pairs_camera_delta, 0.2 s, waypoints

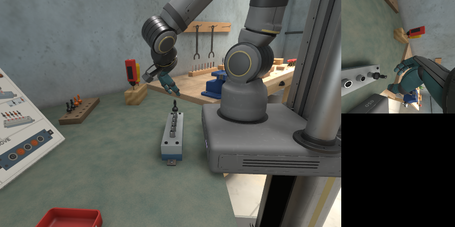R 11 -75 575, 49 69 53, -42 -34 84, 35, tips 12 15 104, 21 63 106, 5 63 106. Base. Camera 1167, -4 -92 -39

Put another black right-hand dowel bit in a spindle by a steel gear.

position x=+1 y=-1 z=+1 rotation rx=+0.0 ry=+0.0 rz=+0.0 grip=+1 thumb thumb_x=+0 thumb_y=+0 thumb_z=+0 index index_x=+0 index_y=+0 index_z=+0 | base forward=+3 left=+4 turn_left=+0.0
